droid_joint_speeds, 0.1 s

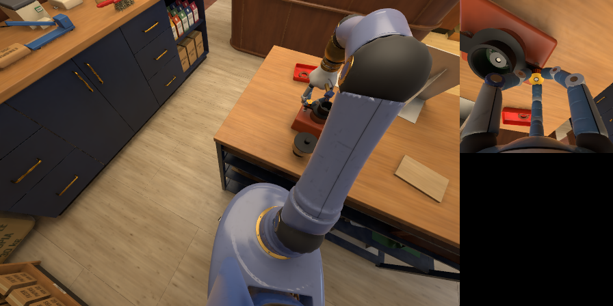R joints 5 26 -7 86 4 68 -76, 545 -89 131, 0 0 -100, 45 89 0, 19, tips 0 -17 146, 15 8 146, -15 10 146. Torso joints 463. Base. Head 8 62. Camera 4 160 628, 47 6 -88, 14 -99 0

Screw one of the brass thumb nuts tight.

[-0.25, 0.06, -0.36, -0.05, 0.17, 0.06, 1.90, 0.97, 0.000, 0.000, 0.000, 0.000, 0.000, 0.000, -0.006, -0.017, 0.007, 0.000, 0.000, 0.000, 0.00, 0.00, 0.00]
